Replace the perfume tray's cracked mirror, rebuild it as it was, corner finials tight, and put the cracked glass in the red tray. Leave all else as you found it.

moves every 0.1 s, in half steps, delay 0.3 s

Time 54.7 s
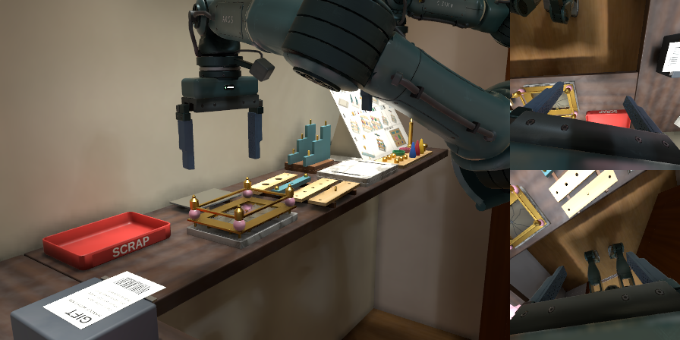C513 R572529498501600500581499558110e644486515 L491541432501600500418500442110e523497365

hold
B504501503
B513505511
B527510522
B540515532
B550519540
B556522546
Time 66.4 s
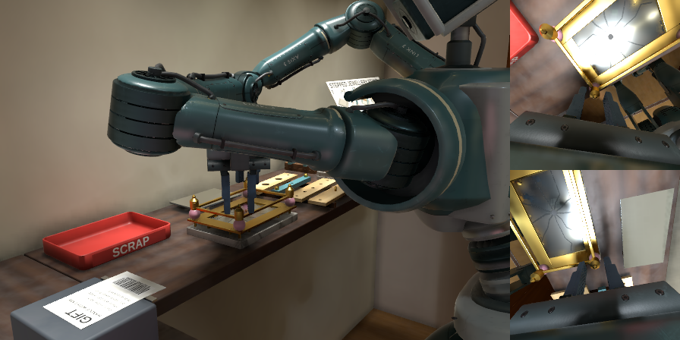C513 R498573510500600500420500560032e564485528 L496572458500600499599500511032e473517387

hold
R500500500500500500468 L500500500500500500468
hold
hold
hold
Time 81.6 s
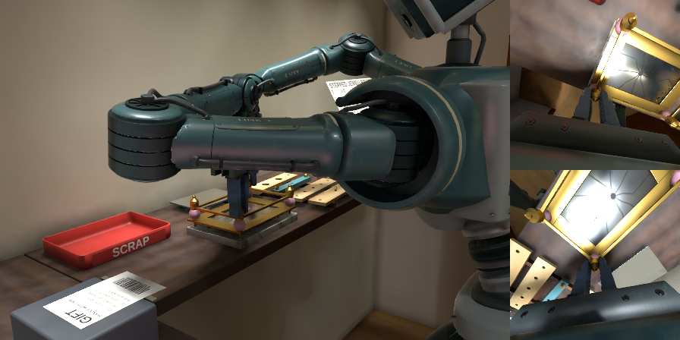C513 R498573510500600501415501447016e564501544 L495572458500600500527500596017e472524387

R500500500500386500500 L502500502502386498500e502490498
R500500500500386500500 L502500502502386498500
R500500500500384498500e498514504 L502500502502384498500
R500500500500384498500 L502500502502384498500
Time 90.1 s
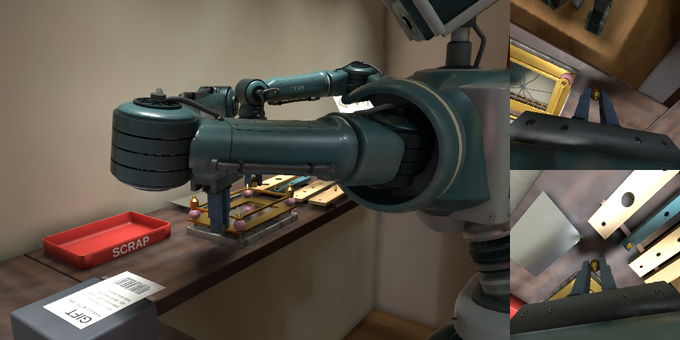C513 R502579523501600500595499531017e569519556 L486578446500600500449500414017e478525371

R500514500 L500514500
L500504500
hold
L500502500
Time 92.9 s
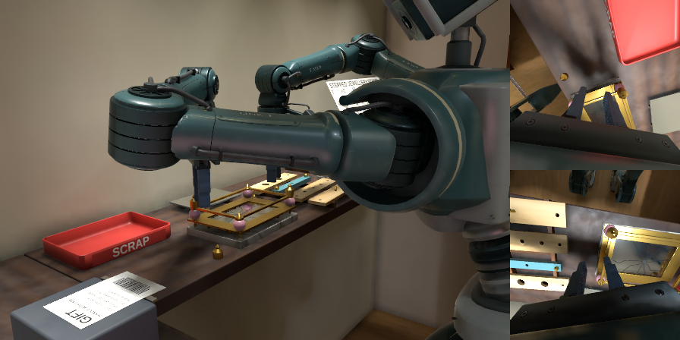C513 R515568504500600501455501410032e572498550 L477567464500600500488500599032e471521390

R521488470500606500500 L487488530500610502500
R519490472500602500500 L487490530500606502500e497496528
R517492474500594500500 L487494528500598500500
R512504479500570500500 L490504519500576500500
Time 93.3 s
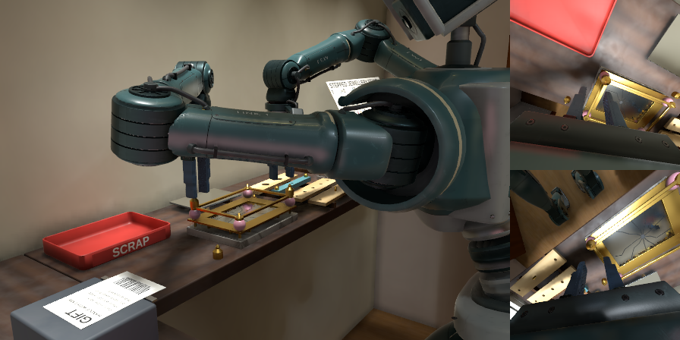C513 R519566498500600500406500466032e574490545 L475564471500600500563500578032e470521397

R507514487500544500500 L495514513500548500500
R503514494500522500500 L497514506500524502500
hold
L500500500
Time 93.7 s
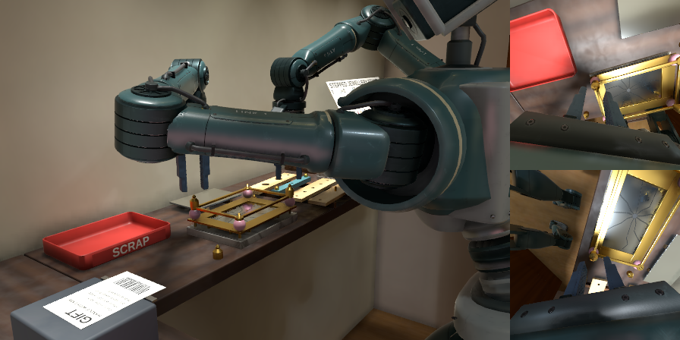C513 R521566494500600501401500517032e574485541 L473565475501600500594499534032e470522401

hold
hold
R500508500 L502508500
R500518498 L502518500
R500524498 L500524500
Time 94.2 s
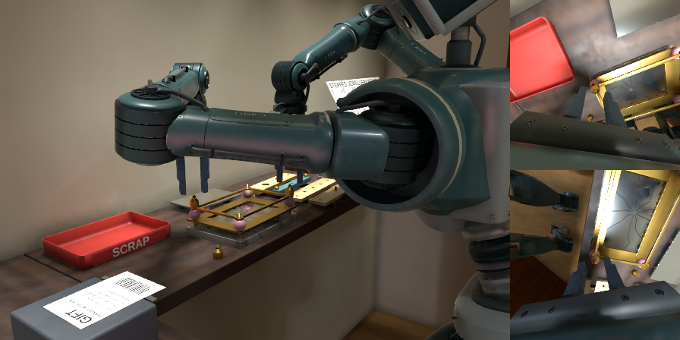C513 R521567493500600501402500520032e574485540 L473566475500600500595500530032e470522401

R500524500 L500524500
R502520500 L500522500
R500516500 L500516500
R500510500 L500510500
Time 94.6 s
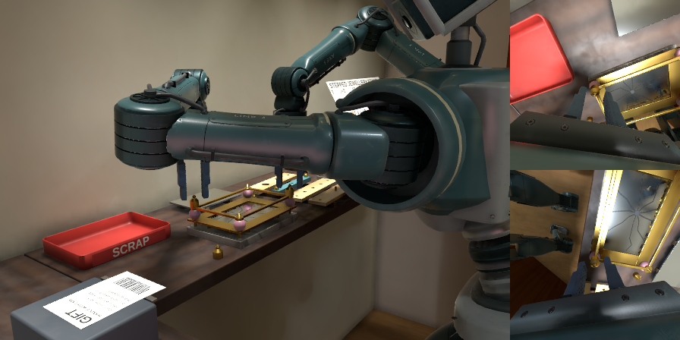C513 R521571493500600501402500520032e572486540 L473570475500600500595500530032e470524401

hold
hold
hold
R500500500498500500468 L500500500500500500468
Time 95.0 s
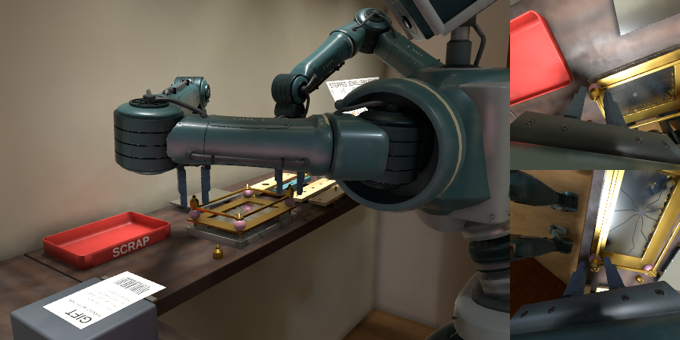C513 R522573493500600501402500520032e572487540 L473572475500600500595500530032e469525401

hold
hold
hold
hold
hold
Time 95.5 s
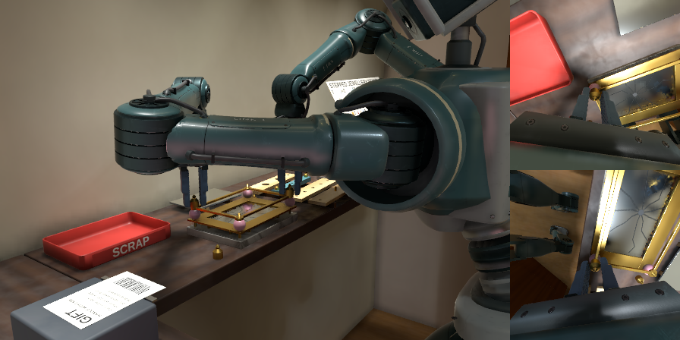C513 R522573493500600500402500520017e572487541 L473572475500600500595500531017e469525401

R500500500500480500500 L502500500500480498500
R500500500502442500500 L502500500500442498500
R500500500502412500500 L502500500500412498500
R500500500500402500500 L502500500502402498500
R500500500500402498500 L502500500502402498500
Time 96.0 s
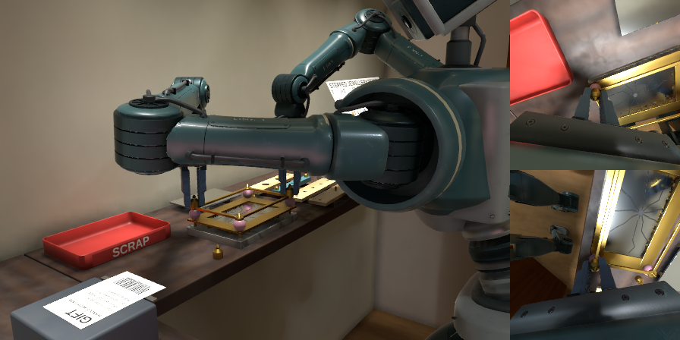C513 R522573493500600500401500511016e571489542 L473572475500600500592500540017e469525401

R500500500500400498500 L502500500502400500500
R500500500500400500500 L500500500500400500500
R500500500500402500500 L500500500500402498500
R500500500500402500500 L500500500502402498500
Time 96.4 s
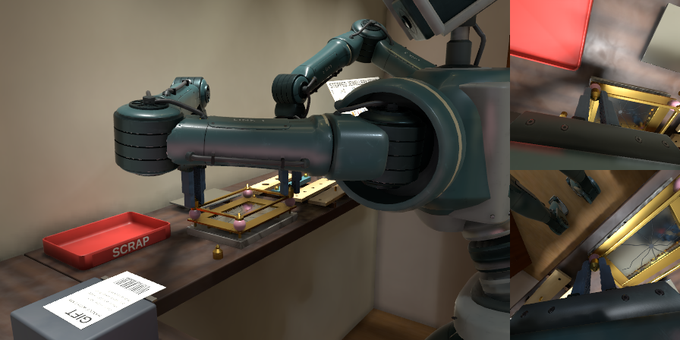C513 R522573493500600500417500445016e570495546 L473572475500600500545500589017e469526401

R500500500500402500500 L500500500502402500500
R500500500500402500500 L500500500502400500500
R500502500500400500500 L500500498502400500500
R500502500500400500500 L500500498502400498500
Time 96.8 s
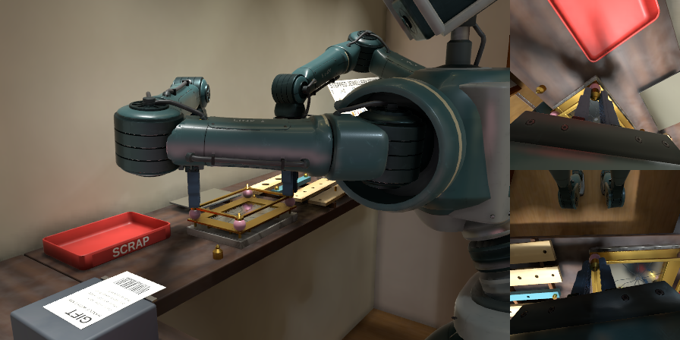C513 R522573493500600500473500404016e569501549 L473572475500600500477500597017e469526401

R500502500500400500500 L500500498500400498500
R500502500500402500500 L500500500500402498500
R500502500500402500500 L502500498500402500500
R500502500500402500500 L502500498500402500500
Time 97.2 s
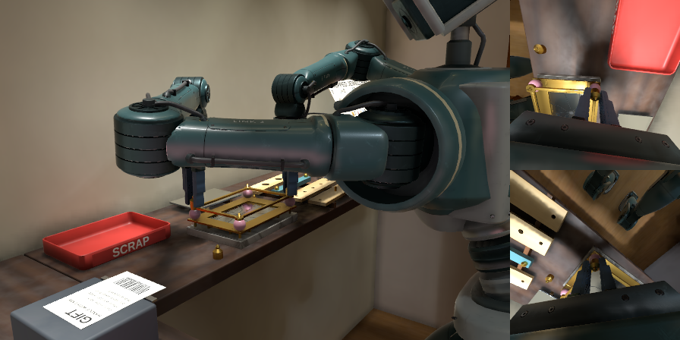C513 R522573493500600500542500409016e569506551 L473572475500600500419500558017e469527401

R500502500500402500500 L502500498500402498500
R500502500500402500500 L502500500500402498500
R500502500500402500500 L502500500500402498500
R502502500500400498500 L502500500502400498500
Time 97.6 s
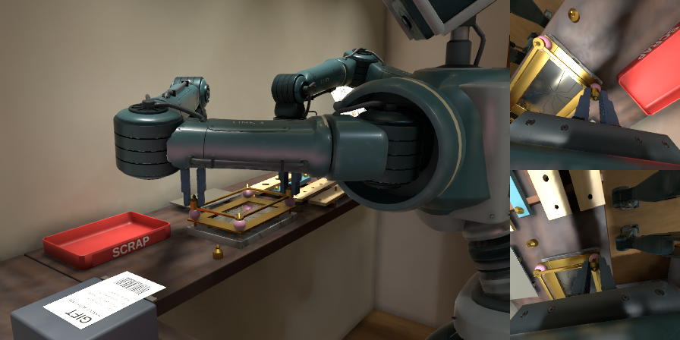C513 R522573493500600500591500458016e568510552 L472572475500600500400500492017e469527401

R502502500500400498500 L502500500502400500500
R502500500500402500500 L502500500502402500500
R502500500500402500500 L502500500502402498500
R502500500500402500500 L502500500502402498500
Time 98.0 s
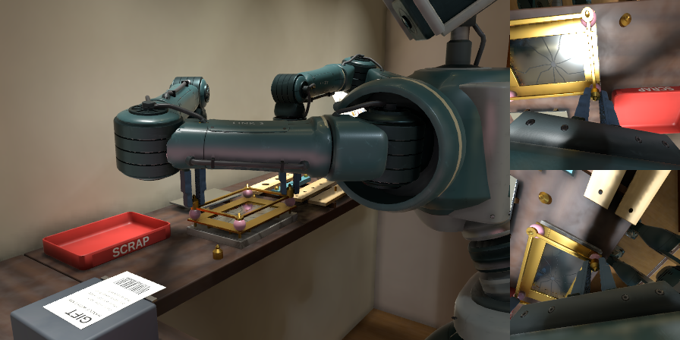C513 R521573493500600500596500527016e567514553 L472572475500600500430500429017e469528401

R502500500500400500500 L502500500502402498500
R502500500500400500500 L502500502500402500500
R502500500500402500500 L502500502500402500500
R502500502500402500500 L500500502500400500500
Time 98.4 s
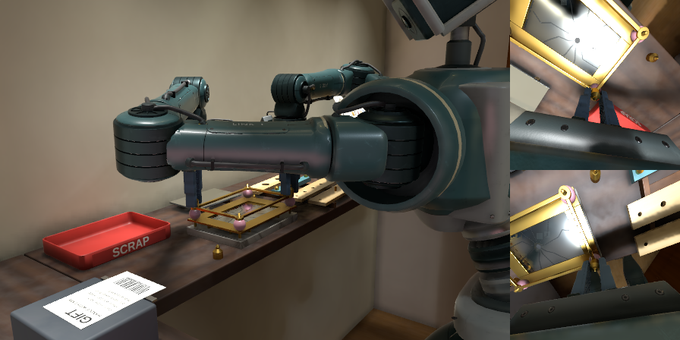C513 R521573493500600500556500583016e567518553 L472572475500600500493500400017e469528401

R502502502500402500500 L500500502502402500500
R502502502500402500500 L500500502502402500500
R502502502500428500500 L500500502502428500500
R502502502502466500500 L500500502502466500500
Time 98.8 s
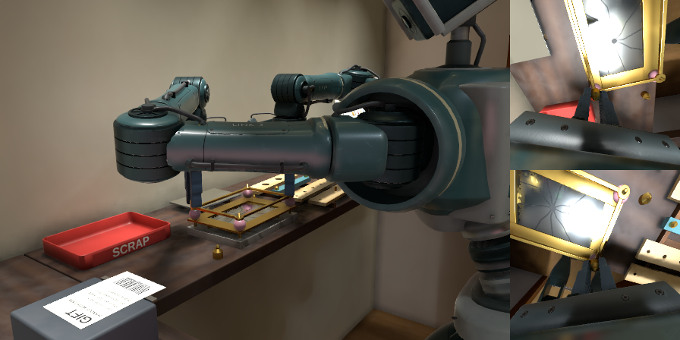C513 R521573493500600500489500599016e566521554 L472572475500600499559499419017e469528402

hold
hold
R500500500500500500500
hold
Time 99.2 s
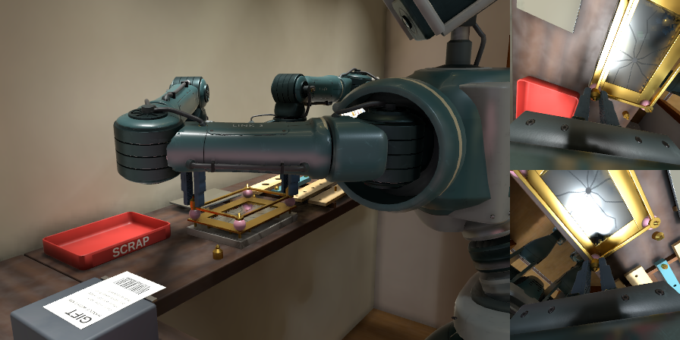C513 R521573493500600500449500586016e566522554 L472572475500600499586499450017e469529402

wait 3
R500500502500516498510 L500500502502516500510
R502502502502538498500 L500500502502538500500
R502502502502570500500 L500500502502570500500
R500500500500598500500 L500500500500598502500
R500500500500614500500 L500500500500614502500
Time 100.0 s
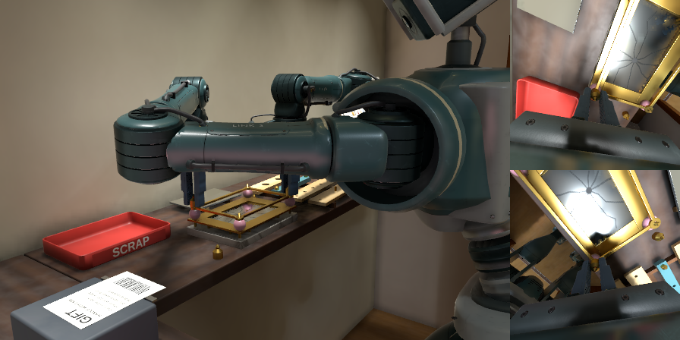C513 R521573493501600500456500590020e566522554 L472572475500600500583500444026e469529402

R500500500500616500500 L500500500500616502500e500500502
R500500500500616502500 L500500500500616500500
R500500500500616502500 L500500500498616500500
R500500500500616500500e502484498 L500500500498616500500
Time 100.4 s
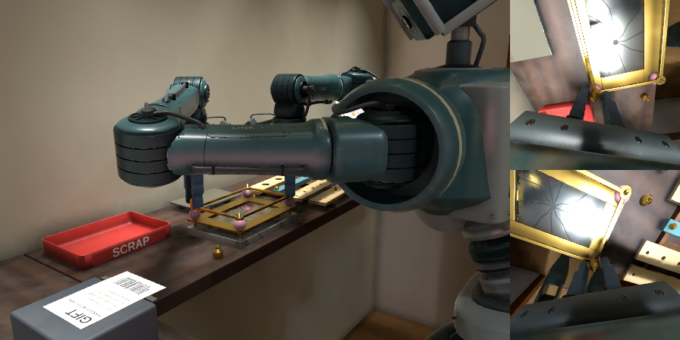C513 R522573493501600500524499597026e566520553 L472572476500600501527501404027e469530401

R500500500500618500500 L500500500500618502500
R500500500500616500500 L500500500500616502500e500498500
R500500500500616500500 L500500500500616502500
R500500500500616500500 L500500500498616500500
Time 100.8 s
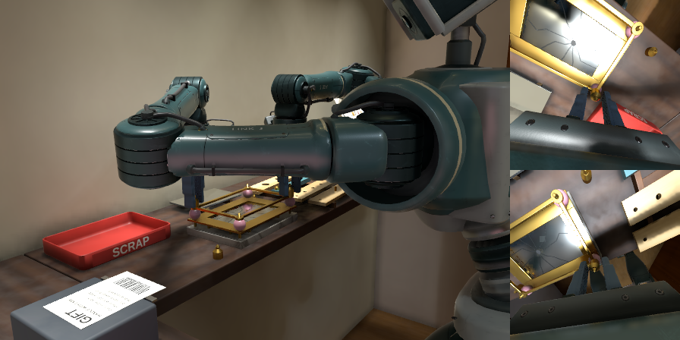C513 R521573493501600500588499548026e567517553 L472572476500600500447500415027e469531402

R500500500500616502500 L500502498498616500500
R500500500500616502500e503476494 L500500500500616502500e500498500
R500500500500618500500 L500500500500618502500
R500498498500616500500 L500498500500618502500
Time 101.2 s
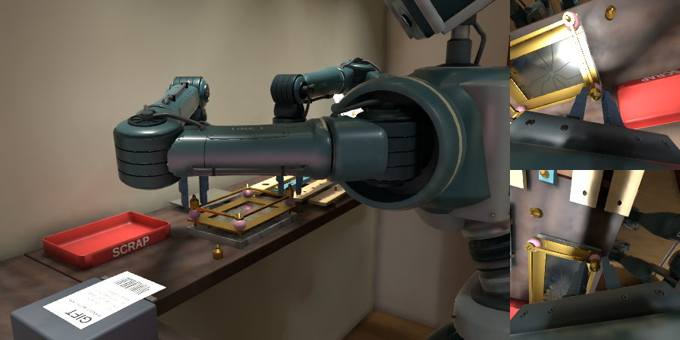C513 R521573493501600500594499467026e567514553 L472572475500600500402501482027e469531402

R500498500500618500500 L500500500498618500500
R500500500500616500500 L500500500498616502500e500498500
R500500500500616500500 L500500500500616502500
R500500500502616500500 L500500500500616500500
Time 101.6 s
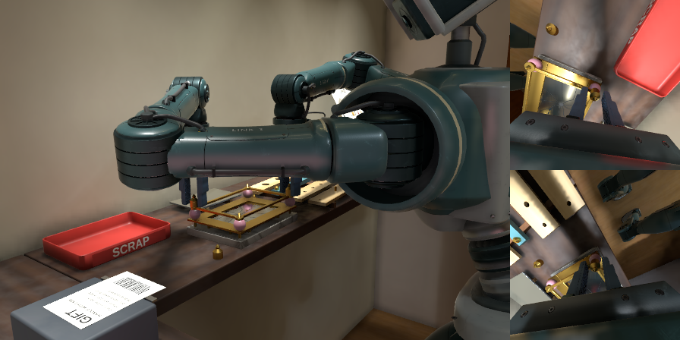C513 R521573493500600500539500408026e568509552 L472572475500600501421500561027e469531402

R500500500502618500500 L500500500498616500500
R498500500500616502500e505470489 L500500500500616502500
R500500500500616502500 L500500500500618502500
R500498498500616500500 L500500500500616500500e500496498
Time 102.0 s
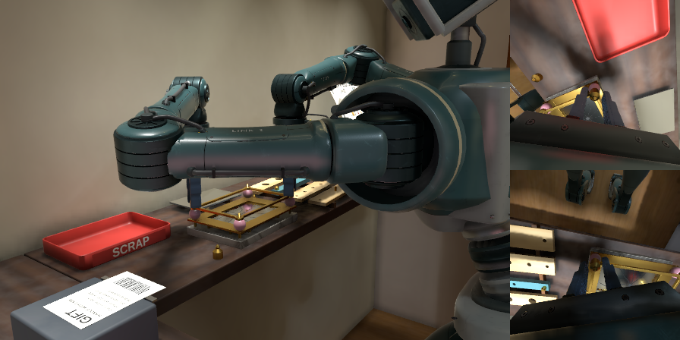C513 R522573493501600501458501409026e568505550 L472572475500600500492500600027e469532402

R500500498500616500500 L500500502500616500500
R500500500500616500500 L500500500500616502500
R502500500500608500483 L500500498500608502483
R500498500500556500500 L500500500500556500500
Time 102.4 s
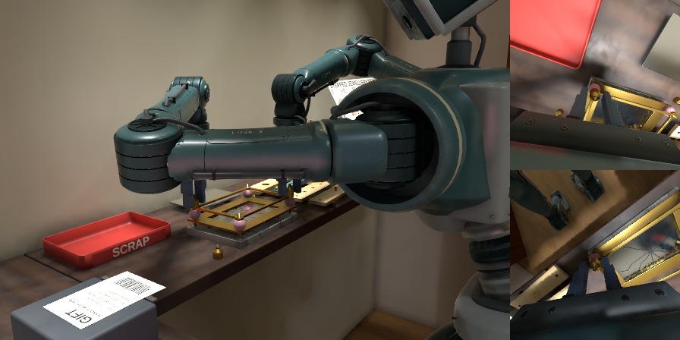C513 R521573493501600500405501470026e569499548 L473572476501600500568499573027e469531402

R500500500500492500500 L500500500500492500500
R500500500500436500500 L500500502500436500500e498494500
R500500500500402500500 L500500502500402500500
R500500500500386500500 L500500502500386498500
